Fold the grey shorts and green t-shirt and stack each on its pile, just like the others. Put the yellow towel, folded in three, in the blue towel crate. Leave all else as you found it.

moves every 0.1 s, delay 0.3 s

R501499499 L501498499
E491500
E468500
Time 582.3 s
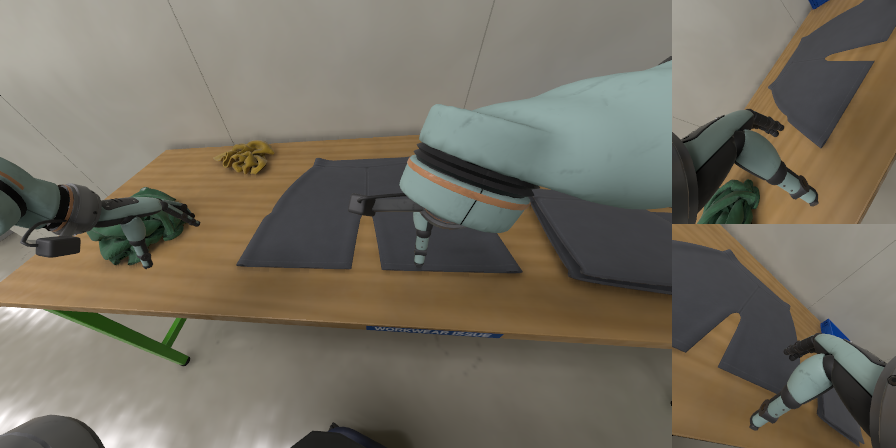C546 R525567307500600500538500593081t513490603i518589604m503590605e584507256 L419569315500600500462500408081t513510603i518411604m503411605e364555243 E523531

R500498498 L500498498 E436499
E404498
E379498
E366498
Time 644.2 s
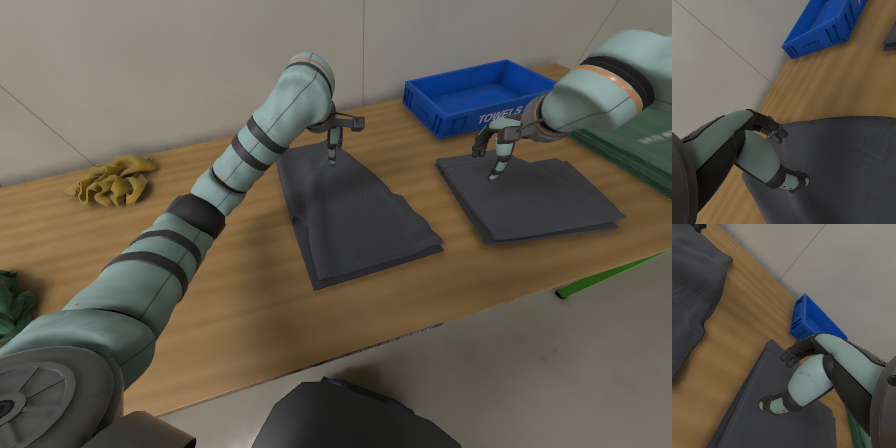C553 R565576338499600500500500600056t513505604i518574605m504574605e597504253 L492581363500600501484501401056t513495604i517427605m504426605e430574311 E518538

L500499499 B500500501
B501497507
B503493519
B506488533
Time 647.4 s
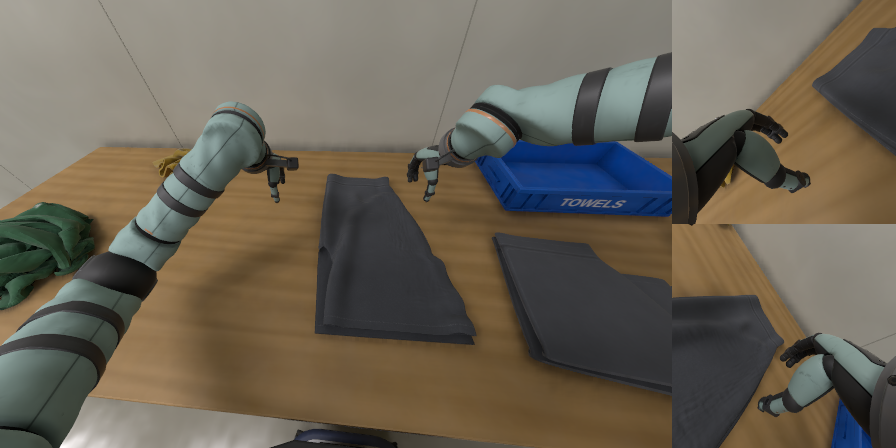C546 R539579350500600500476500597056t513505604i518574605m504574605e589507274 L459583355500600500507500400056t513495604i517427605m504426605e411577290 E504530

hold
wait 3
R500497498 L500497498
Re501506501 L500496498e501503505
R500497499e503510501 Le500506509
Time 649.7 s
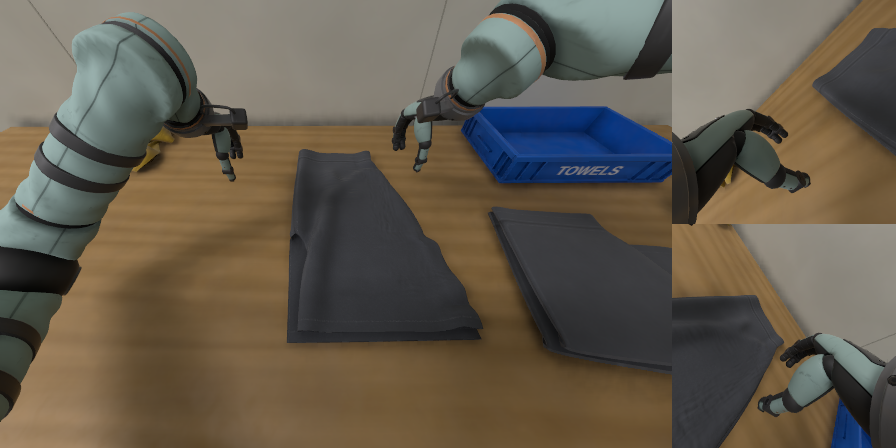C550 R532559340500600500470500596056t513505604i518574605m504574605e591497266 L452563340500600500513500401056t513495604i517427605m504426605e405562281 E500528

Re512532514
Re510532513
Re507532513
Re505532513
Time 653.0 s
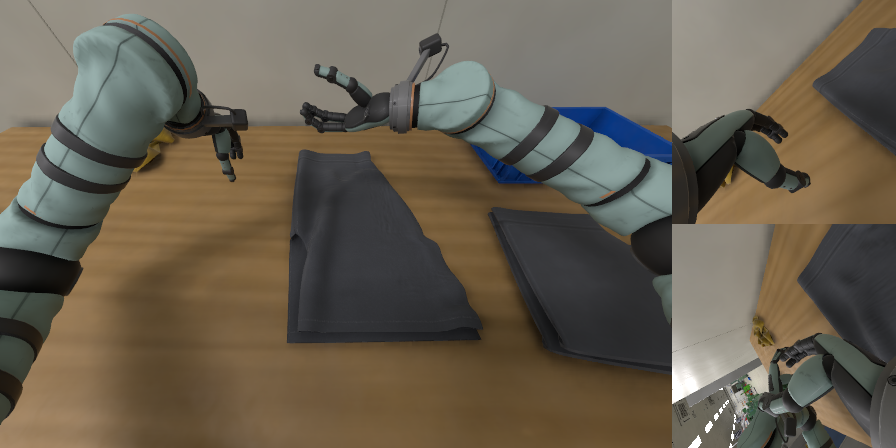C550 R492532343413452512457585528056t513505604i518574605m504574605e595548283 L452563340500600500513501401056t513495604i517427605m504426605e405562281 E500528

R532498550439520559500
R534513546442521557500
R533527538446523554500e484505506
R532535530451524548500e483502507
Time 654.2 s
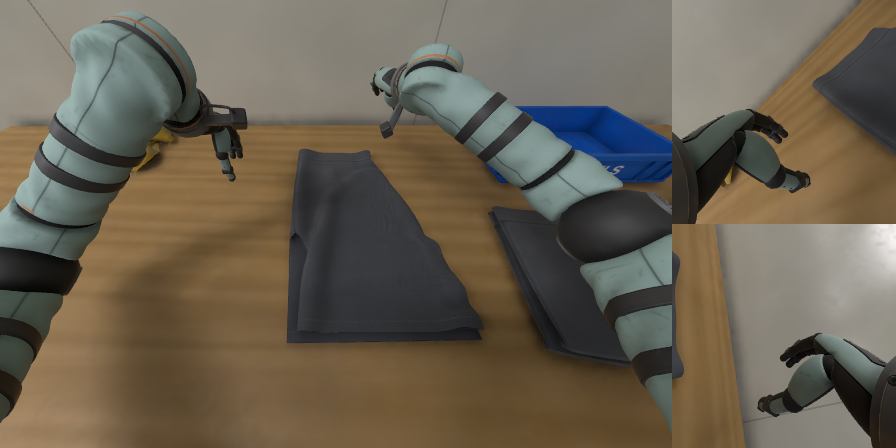C550 R529556386523578558450459576056t513505604i518574605m504574605e579551289 L452563339500600500513500401056t513495604i517427605m504426605e405562281 E500528

R493508483479502510500
R493505484483501508500
R494503486486499506500
R495501488490499505500e492495502
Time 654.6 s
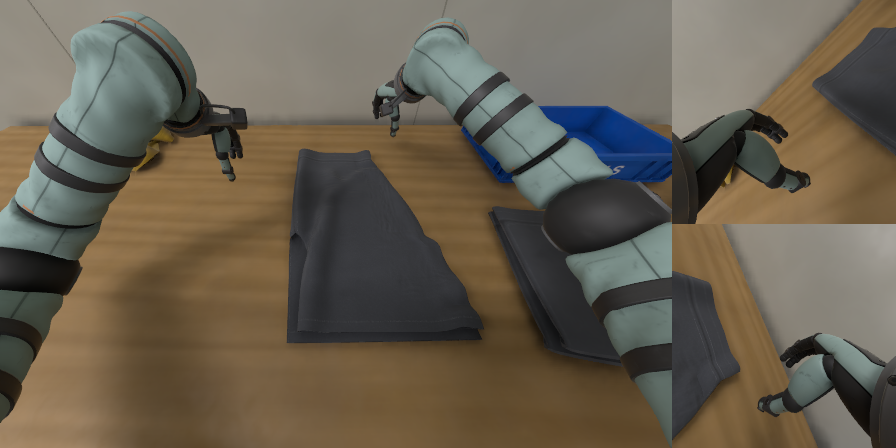C550 R528564379510597521462484591056t513505604i518574605m504574605e574548291 L452563339500600500513500401056t513495604i517427605m504426605e405562281 E500528

R496499491494499504500e495495501
R499498495497500502500
hold
R500499498
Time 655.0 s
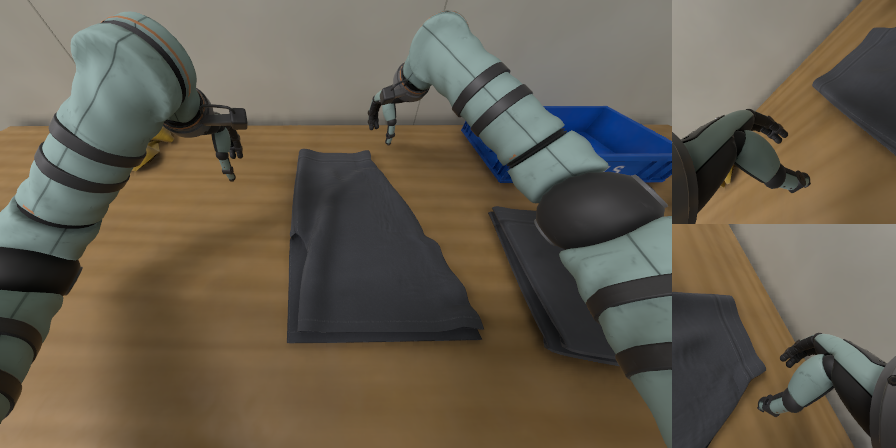C550 R525566373501600502462498592056t513505604i518574605m504574605e571546291 L452563340500600500513500401056t513495604i517427605m504426605e405562281 E500528

hold
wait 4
R501498497
hold
hold
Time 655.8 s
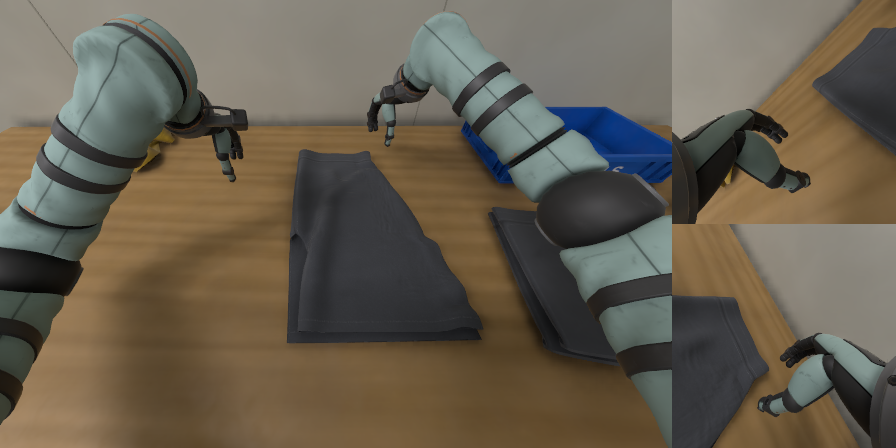C550 R525566373500600500462500593056t513505604i518574605m504574605e570546291 L452563340500600500513500401056t513495604i517427605m504426605e405562281 E500528

R499498500 L505498507500502500500
R497498501 L510499516500505500500
R496500502 L514500522500507500500
R495501503 L516500526501508500500
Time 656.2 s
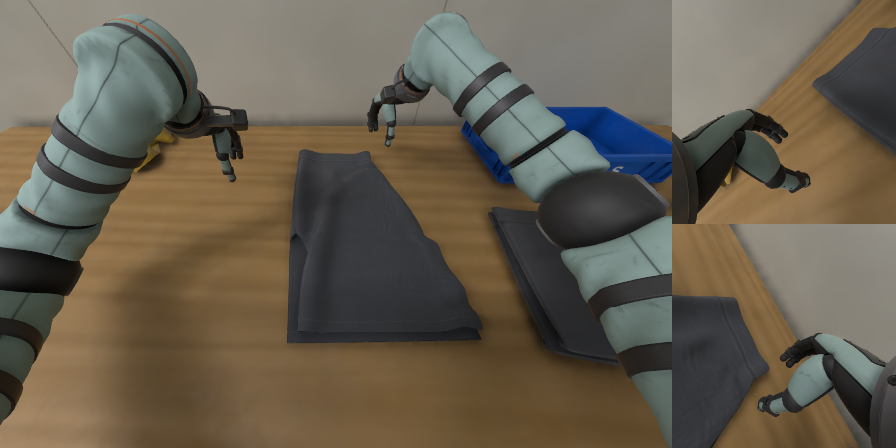C550 R525566373500600500462500593056t513505604i518574605m504574605e571546291 L452563340500600500512500401056t513495604i517427605m504426605e405562281 E500528

R495502503 L517501529501509500500
R495504503500500499500 L518503530501510500500
R495505503 L519505529501510500500
R495505503 L518505527501510500500
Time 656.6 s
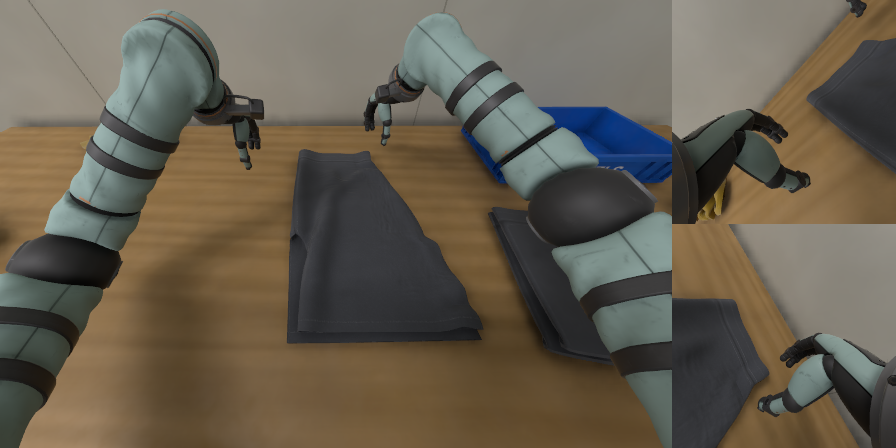C550 R523566374500600500462500593056t513505604i518574605m504574605e567545292 L457564350500600500503500400056t513495604i517427605m504426605e414564285 E500528

R495507503500500500500 L517506525501511500500
R495508502 L517508523501511500500
R495509502 L516509521502510500500
R497510502 L515510518502510500500
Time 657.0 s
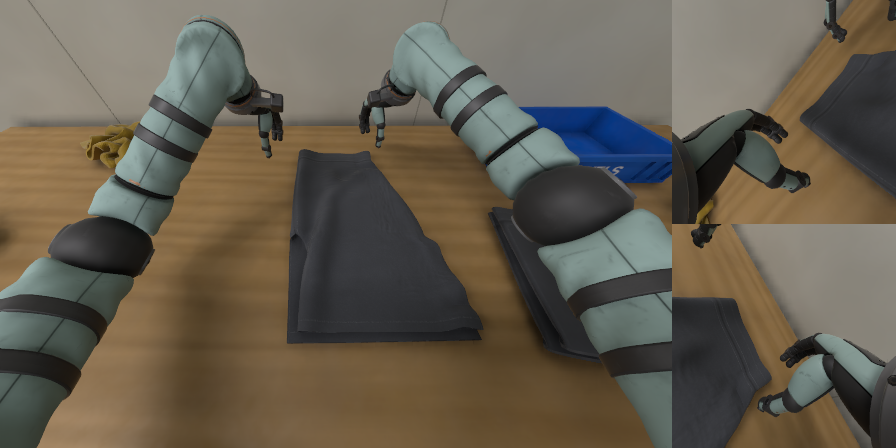C550 R520570377501600500462500592056t513505604i518574605m504574605e563545292 L466567365500600499486499401056t513495604i517427605m504426605e425562289 E500528

R497513501 L515514516501508499500
R497516500 L514518514501506499500
R497518500 L512521511501504500500
R498519499 L510523508501503500500
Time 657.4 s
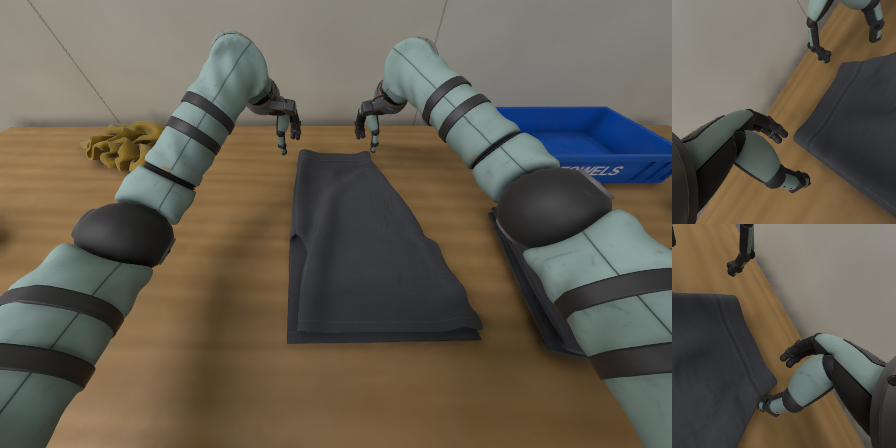C550 R518575379501600500462500592056t513505604i518574605m504574605e559546292 L473573374499600500470499404056t513495604i517427605m504426605e434557291 E500528

R499516498 L508521506501503500500
R499513498 L506517503
R499506498 L502508500
R500500497
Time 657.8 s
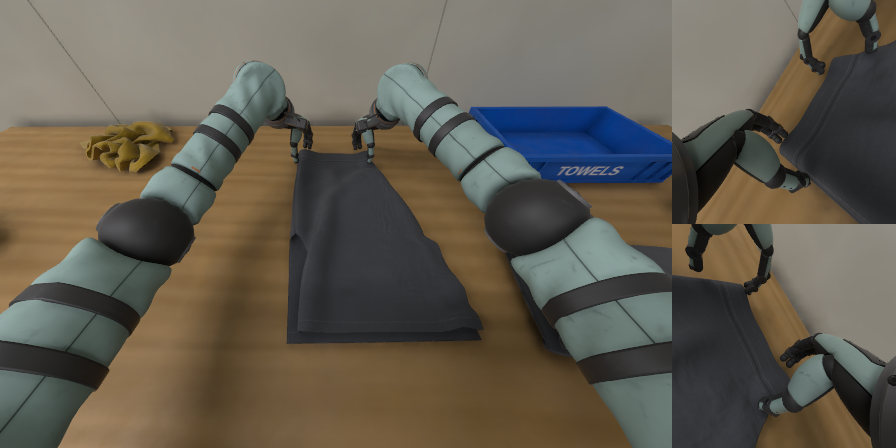C550 R517584380501600500462501592056t513505604i518574605m504574605e556549292 L478583380500600500465500407056t513495604i517427605m504426605e442556292 E500528

hold
L500498496500501500500
Lt499500500
L500499497
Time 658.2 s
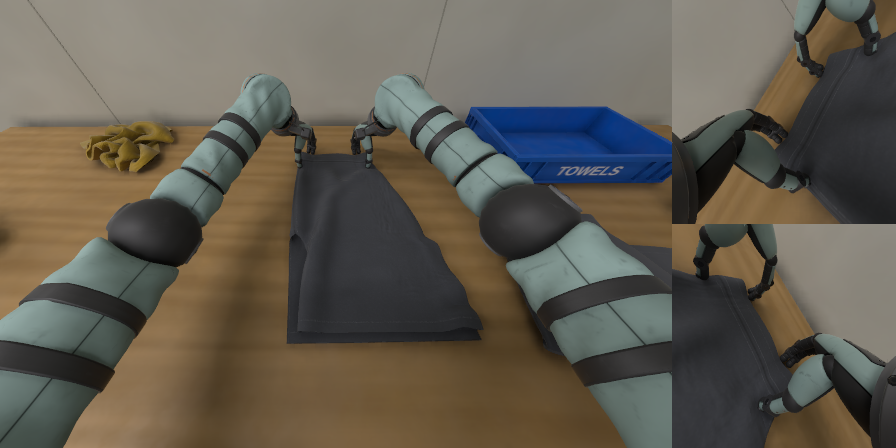C550 R517587381501600500462500592056t513505604i518574605m504574605e556551292 L479587381500600500464500407056t513495604i517427605m504426605e444556292 E500528

hold
hold
hold
R500498496 L499498496
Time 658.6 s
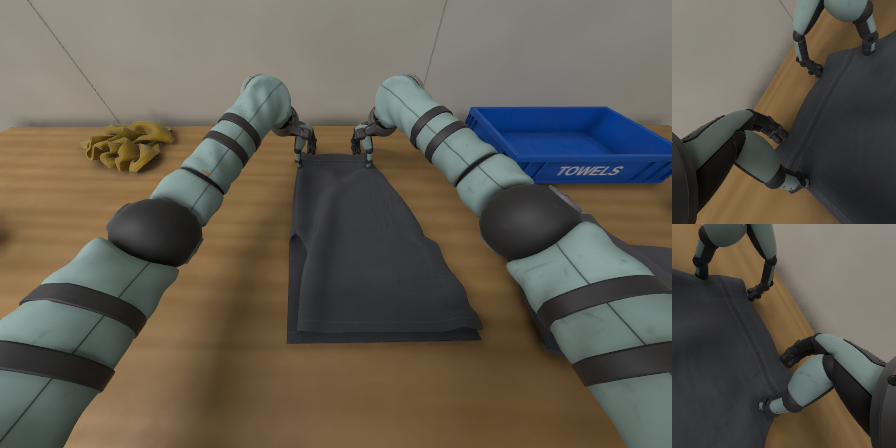C550 R517587381501600500462500592056t513505604i518574605m504574605e556551292 L479587381500600500463500407056t512495604i517427605m504426605e444556292 E500528

R500498495 L499498495
hold
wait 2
R500501497500499501500 L499500497
R500503497 L499501497t501500500
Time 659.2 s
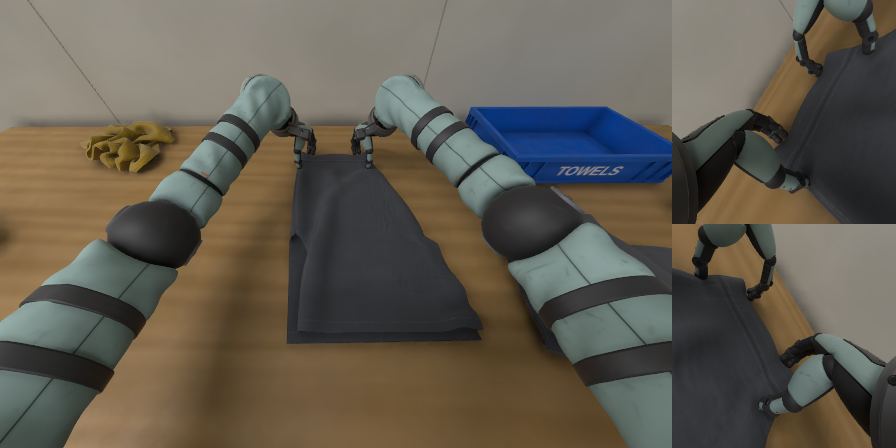C550 R517587380501600500462500592056t513505604i518574605m504574605e556551292 L479587380500600500463500407056t512495604i517427605m504426605e443557292 E500528

R500502497 L500501497
L500500497
R500501497 L499500498500499500500
L499501498
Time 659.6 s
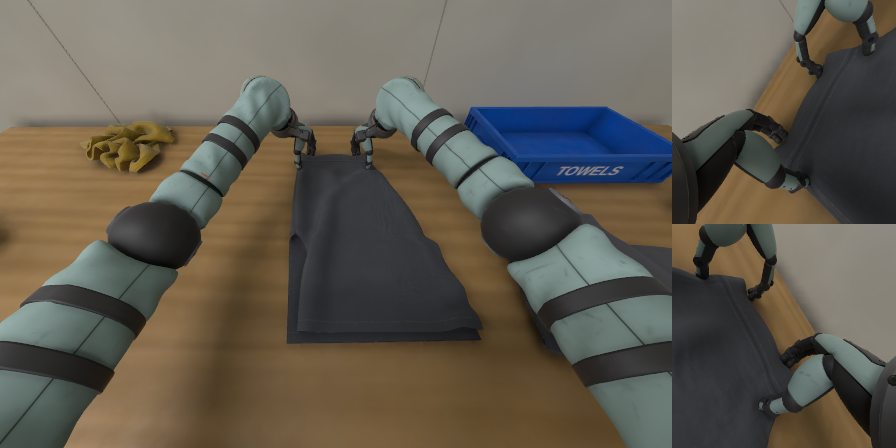C550 R516588380500600500461500592056t513505604i517574605m504574605e556552292 L479587380500600500463500407056t513495604i517427605m504426605e443557292 E500528

R501501497
L500501497t499500500
hold
R500502497i501499500 L499501498
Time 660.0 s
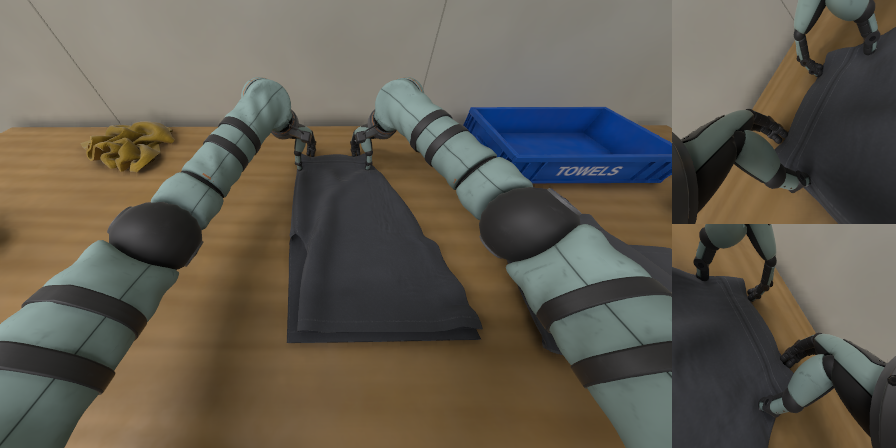C550 R516588381500600500461500592056t512505604i517574605m504574605e556552292 L479588381500600500464500407056t513495604i517427605m504426605e444558292 E500528

hold
Rt501499500m499500500
Li501500500
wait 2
Rt501505500i500494500m500495500 Lt499495500i500505500m500504500
R501501497 L499502497t500495500m500505500
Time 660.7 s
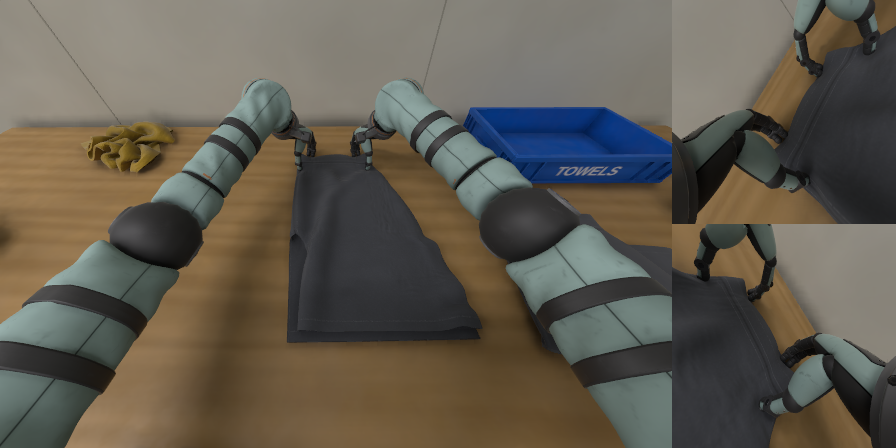C550 R516588381500600500461500592056t512506604i518574605m503574605e556552293 L479588381500600500464500407055t513494604i517426605m504426605e444558292 E500528

Rt501506500i500494500m500495500 Lt500495500i500505500
R501502497i500494500m500495500 L499501498t500495500i500505500m500505500
R501502497t501505500m500495500 L499501498t500495500i500505500m500505500
Rt501505500i500495500m500495500 L499502497t500495500i500505500m500505500
R501502497t501506500i500495500m500495500 L499502497t500494500i500505500m500505500
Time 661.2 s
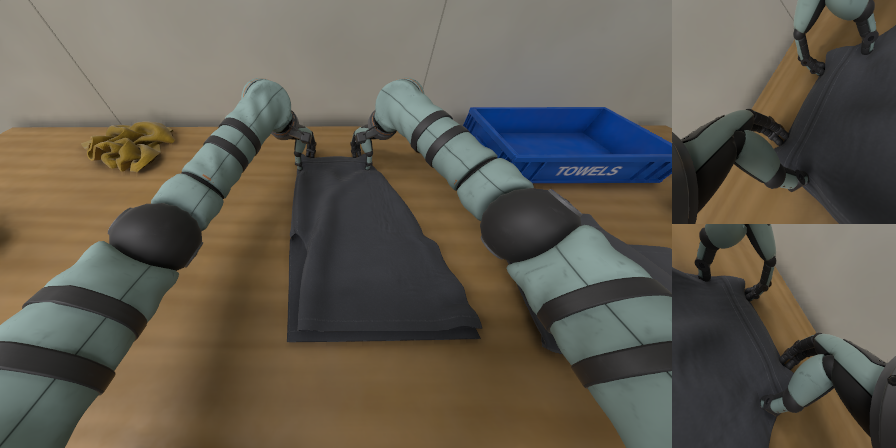C550 R516588380500600500461500592049t512508604i518569605m503569605e557553293 L479588380500600500464500407049t513493604i518431605m504430605e443558292 E500528

Ri500495500m500495500 L499502497i500505500m500505500
R502502497i500495500m500495500 Lt500495500i499505500m500505500
Rt501505500i500495500m500495500 L498502498t500495500i499505500m500505500
Rt501505500i500495500m500495500 Lt500495500i500505500m500505500
